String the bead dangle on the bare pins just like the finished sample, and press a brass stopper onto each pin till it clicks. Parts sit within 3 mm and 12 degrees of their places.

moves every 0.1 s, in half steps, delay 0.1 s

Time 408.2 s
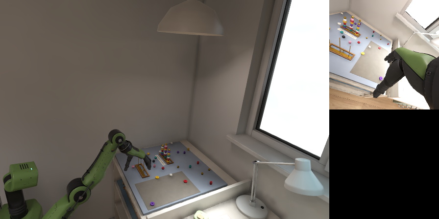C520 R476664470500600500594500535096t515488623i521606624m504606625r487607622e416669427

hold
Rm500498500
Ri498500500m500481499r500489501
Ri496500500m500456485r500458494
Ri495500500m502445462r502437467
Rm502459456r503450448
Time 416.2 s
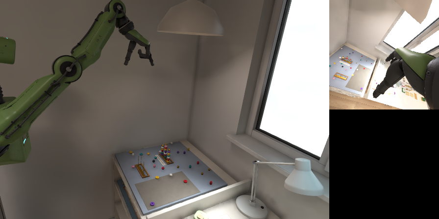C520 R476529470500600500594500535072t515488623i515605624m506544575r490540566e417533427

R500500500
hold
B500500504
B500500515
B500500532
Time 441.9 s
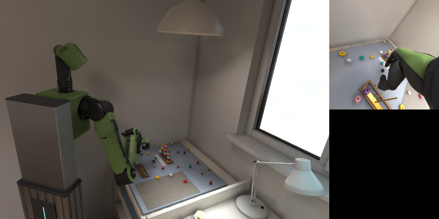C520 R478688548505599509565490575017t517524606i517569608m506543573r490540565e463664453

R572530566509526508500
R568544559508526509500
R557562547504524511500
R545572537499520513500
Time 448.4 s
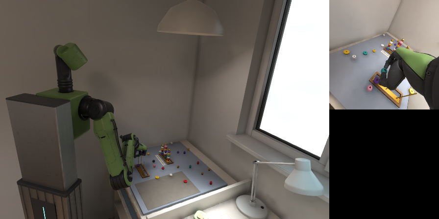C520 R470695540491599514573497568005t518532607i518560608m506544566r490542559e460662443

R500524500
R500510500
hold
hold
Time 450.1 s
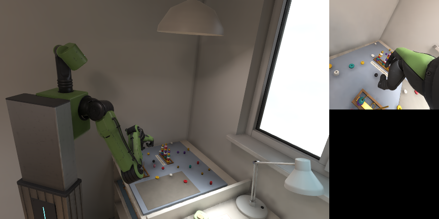C520 R485681549506598516575485565015t517526607i517568608m506543573r490540565e473659454

R605500544495520490500
R609502540495522493500
R610502535495524496500
R610500530495524496500r500500501
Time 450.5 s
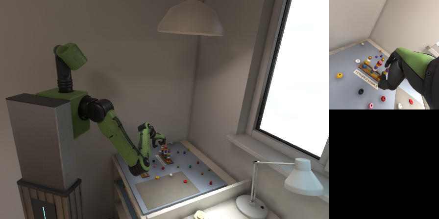C520 R507682558514598511582482554015t517526607i517568608m506543574r490540565e480657467

R614498525494526498500
R615496521494526500500
R614496515496528502500
R612496505497528503500
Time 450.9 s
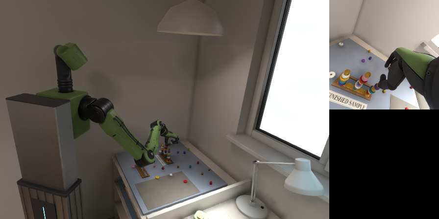C520 R530682564516599504590483539015t517526607i517568608m506543574r490540566e485654480

R610496499497528503500
R603496492498528506500
R596498488499526507500
R587500483501526508500
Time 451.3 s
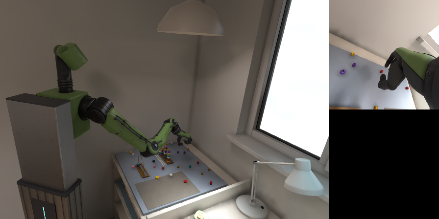C520 R552681565513599499597488521015t517526607i517568608m506543574r490540566e490646493

R581504478501524508500
R569510473502522510500
R558516471503518508500
R540520476503512505500
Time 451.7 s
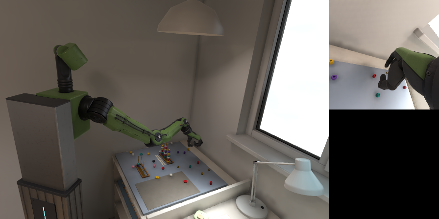C520 R569682561505600498600495503015t517526607i517568608m506543574r490540566e494637503

R524522484503506503500
R509516492
hold
hold
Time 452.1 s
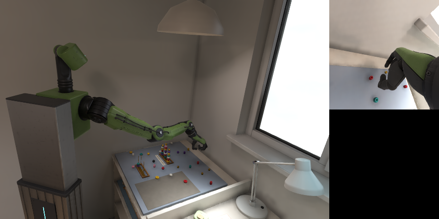C520 R575686558502600500600498497015t517526607i517568608m506543574r490540566e496632506

hold
hold
hold
R500508500e498510499
R500524500e500526500
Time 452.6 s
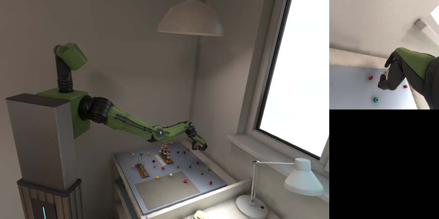C520 R575686558502600500600498497015t517526607i517568608m506543574r490540566e496633506

R500540500e500542500
R499552502e500548500
R499558502e499548502
R500556500e499548502
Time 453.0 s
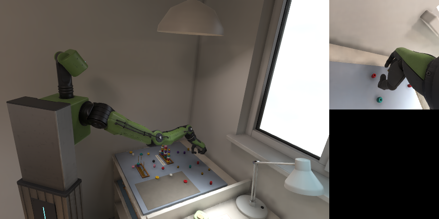C520 R575696558502600500600498497015t517526607i517568608m506543574r490540566e496640506

R500550500e500546500
R500544500e500546500
R499540502e501546498
R500528500e503542497
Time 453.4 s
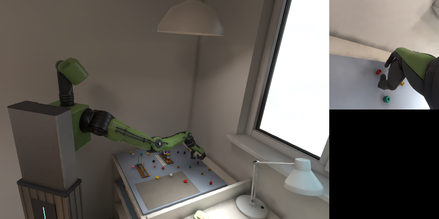C520 R575706557502600500600498497015t517526607i517568608m506543574r490540566e495650506

R500514500
R500502500
hold
hold
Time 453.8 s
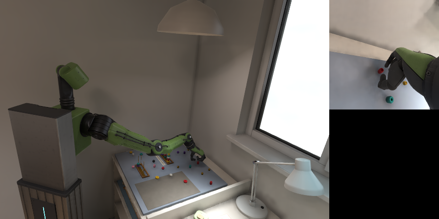C520 R575709558502600500600498497015t517526607i517568608m506543574r490540566e496655506

hold
hold
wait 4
R504504501501498498500
R509510502501494498500
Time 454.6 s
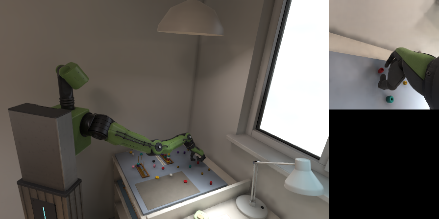C520 R575709558502600500600498497015t517526607i517568608m506543574r490540566e496655506

R512518505500490500500
R510522506500490500500
R507522504500492500500
R503518500500494500500
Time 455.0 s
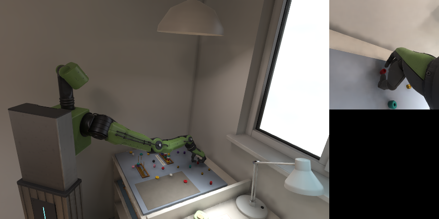C520 R577713559503600500600497504015t517526607i517568608m506543574r490540566e496653509

R500512500
R500506500
R500502500
hold
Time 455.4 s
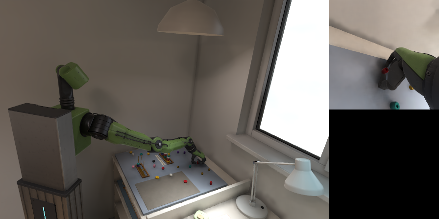C520 R577715559502600500600498506015t517526607i517568608m506543574r490540566e496652510

hold
Rt500505500i501494500
hold
Ri501494500
Rt500502500i500494500
Ri500494500
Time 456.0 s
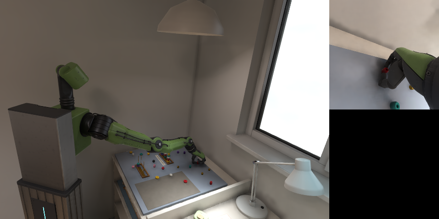C520 R577715558503600500600497506007t517530607i518562608m506543574r490540566e496652510

Rt500502500i500494500
Rt500500499i500498498
Rt501502498i501498497m500500498r500500498
R500496500m500500497r500500497
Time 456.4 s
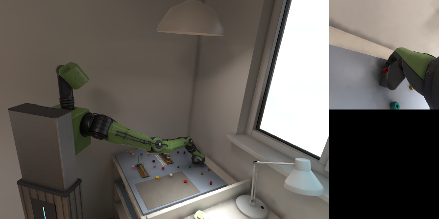C520 R577715558503600500600497506005t517531607i518557609m506543574r490540566e496652510

R500486500500502500500t501504499i501496499m500500497r500500497
R500476500500504500500t500503499m500500497r500500497
R498472499500506500500m500500497r500500497
R497478500500506500500m500500497
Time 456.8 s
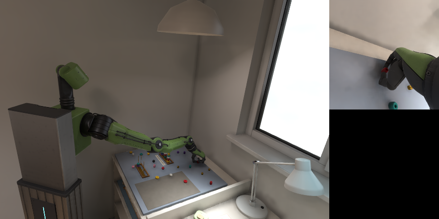C520 R577713559503600500600497504003t518532606i519558609m506543571r490540563e496652509

R497488500
Rm500501498r500501498
R500500500
hold
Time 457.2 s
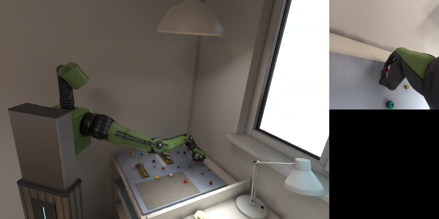C520 R577710558503600500600497501003t518533606i519558609m506544567r490541559e496653508

hold
R500496500
R500488500e500490500
R500474500e500476500
R500460500e498464499
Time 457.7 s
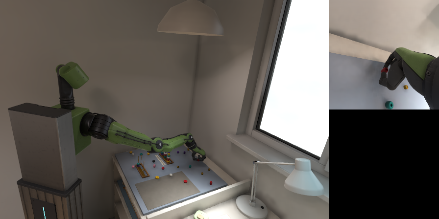C520 R577708558503600500600497502004t518533606i519558609m506544567r490541559e496652508

R498450499e500460497
R498448499e500456497
R498450499e501454498
R500452500e500454500
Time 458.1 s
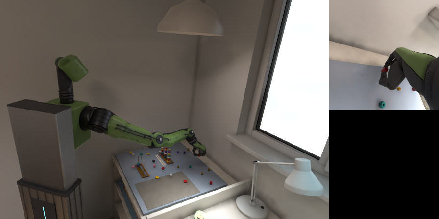C520 R577698558503600500600497501004t518533606i519558609m506544567r490541559e496644508

R500454500e500456500
R498456499e500458500
R498454499e500456500
R498452499e500454500
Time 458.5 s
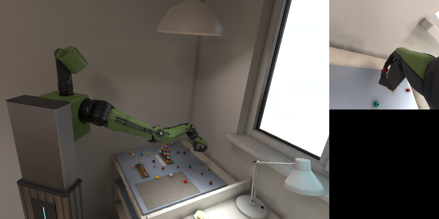C520 R577688558503600500600497501004t518533606i519558609m506544567r490541559e496634508

R499452502e500454500
R500454500t500501499i501495497r500501500e500456500
R500456500e500456500
R498458499e500456500
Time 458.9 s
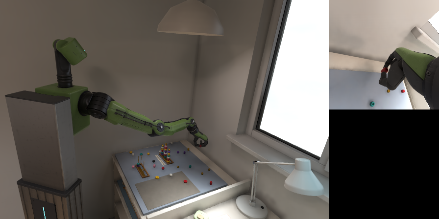C520 R577678559503600500600497501004t518533606i519558609m506544567r490541559e496624508

R498466499e499456502
R498478499e499470502
hold
hold
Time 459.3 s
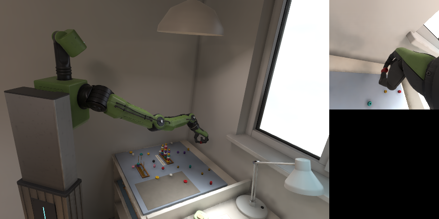C520 R577672558503600500600497501004t518533606i519558609m506544567r490542559e496616508

hold
hold
hold
R488498508497494497500
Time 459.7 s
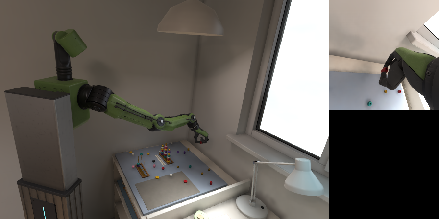C520 R577673558503600500600497502004t518533606i519558609m506544567r490542559e496616508

R473500516495488496500
R452504524492480493500
R438506525491476492500
R425508525491472492500
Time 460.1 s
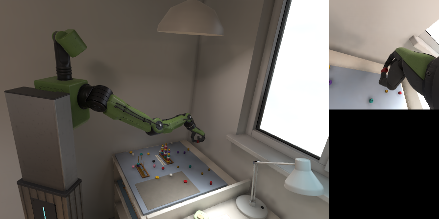C520 R571673562506600496599494512004t518533606i519558609m506544567r490542559e494621505

R418510521494470492500
R409514516495470493500
R403514511495468493500
R395512504497468495500
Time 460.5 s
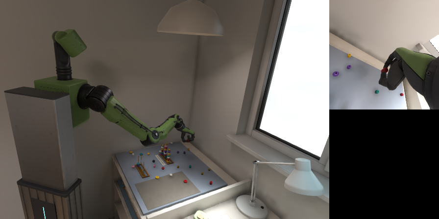C520 R553675565514599494594489533004t518533606i519558609m506544567r490542559e489632495

R391512497498468496500
R386512490500468497500
R386510485498470499500
R385508479500472500500
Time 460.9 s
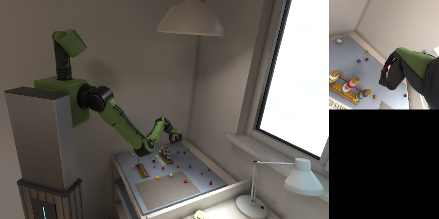C520 R531677563519598496583486554004t518533606i519558609m506544567r490542559e483640482

R386504475502472501500
R389502469503474503500
R390500465502474504500
R391500460500476506500
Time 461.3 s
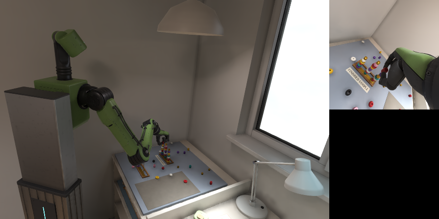C520 R508678557518598501571486569004t518533606i519558609m506544567r490542559e477645468

R392500459502478507500
R394500454503478508500
R398504450502480510500
R406520449499486513500
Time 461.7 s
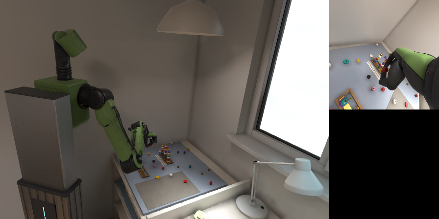C520 R487677548513599505559488580004t518533606i519558609m506544567r490542559e470646454

R419538456497492516500
R446546471495496514500
R472542486496500510500
R488530495498502506500
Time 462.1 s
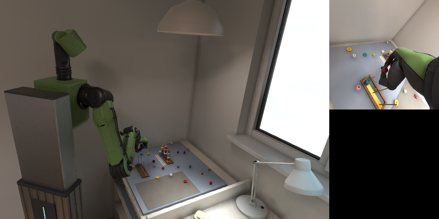C520 R473684540504600504556495583004t518533606i519558609m506544567r490542559e460648444

R496518499
R497508500499500502500
hold
hold
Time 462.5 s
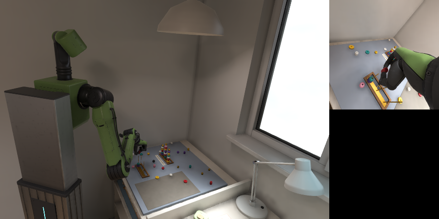C520 R471688539502600503556497582004t518533606i519558609m506544567r490542559e457649444

hold
hold
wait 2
R499504502500494497500
R497510503500488494500
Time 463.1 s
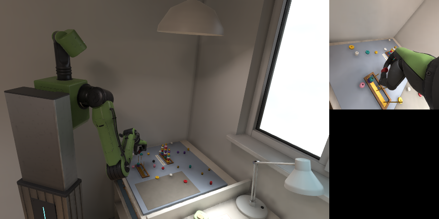C520 R471688539502600503556497583004t518533606i519558609m506544567r490542559e457649444

R496518502501488496500
R496522502500490497500
R497524500500492497500
R499524502
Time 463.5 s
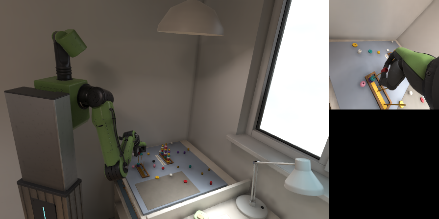C520 R471691540505600503549495587004t518533606i519558609m506544567r490542559e455649443

R500534500500496500500
R500542500500496500500
R500546500500496500500
R500540500500496500500
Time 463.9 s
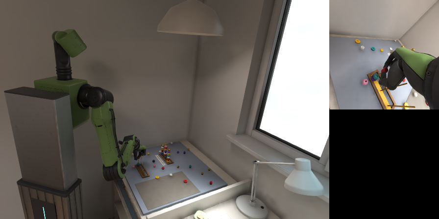C520 R471699540505600503546495589004t518533606i519558609m506544567r490542559e452650443

R499524502
hold
R500500500
hold
Ri500496498
Rt500501500i500499499
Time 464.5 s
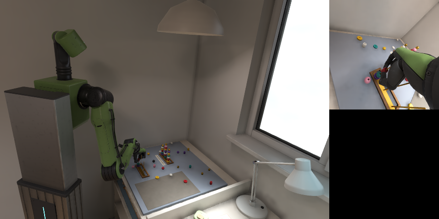C520 R471703540505600503545495589004t518533606i519558609m506544567r490542559e451651443

R500498500t500499500i500501500
R500496500t500497500i500502500
R500492500t500496501i500503500
R498476499500502500500t500495501i500504500
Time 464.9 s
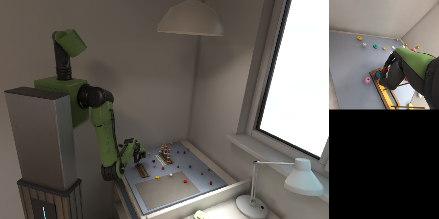C520 R471703540505600503545495589006t518531607i519560609m506544567r490542559e451651443

R498454499500504500500t499490500i499511499m500499503r500499503
R500434500501504498500t499494500m500499505r500499505
R503420500504502495500t499497499i499507499m500500505r500499505
R512412489506498490500i499502500m500500504r500499504
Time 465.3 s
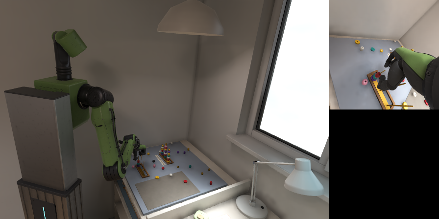C520 R471694540505600503547495588019t517522607i518569608m506543569r490541562e454650443

R523414477506492484500m500500503
R537442464500492484500r500500501
R551474454496492486500
R562510445489494491500
